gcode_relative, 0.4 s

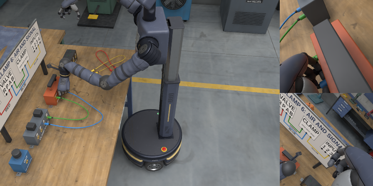R 508 -17 526, 0 0 -100, 100 0 0, 41, tips 15 6 122, 16 80 114, 6 44 74, -10 40 66, -21 39 60. L 638 90 34, 12 -28 -95, -15 -95 26, 5, tips 16 -33 105, 18 -61 107, 6 -45 63, -10 -44 56, -22 -42 51. Base. Camera 218 1435 1366, -5 -70 -72, -100 8 0

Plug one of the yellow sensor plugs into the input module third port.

T1 G91 G1 X-11.5 Y-19.0 Z-60.2 A1.8 B0.1 C-6.6 S18.4
T1 M100 (thumb) 1.5 15.6 -9.3
T1 M100 (index) 0.5 -7.6 0.2
T2 G91 G1 X-3.9 Y9.0 Z19.0 A0.1 B-0.2 C-0.5 S14.7
T2 M100 (thumb) -0.1 4.8 0.8
T2 M100 (index) -1.1 -8.0 0.6
T2 M100 (middle) 0.0 1.7 9.0
T2 M100 (ring) 0.2 2.8 6.4
T2 M100 (little) 0.1 2.2 5.5
